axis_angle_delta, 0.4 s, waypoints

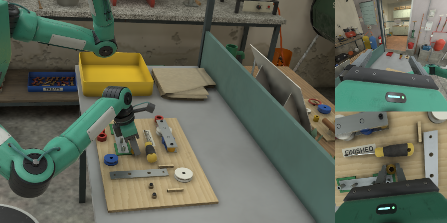R 625 25 871, 32 14 -94, 38 -93 -1, 27. L 522 144 1378, 68 -73 -7, -73 -65 -22, 110. Camera 788 -1147 1665, -5 88 -48, 99 12 11

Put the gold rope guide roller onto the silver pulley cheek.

right position: -0.4 0.1 2.8; rotation: -0.23 -0.97 0.01 0.5; gripper: 0.0
left position: 0.0 0.0 0.0; rotation: 0.59 -0.81 -0.02 0.1
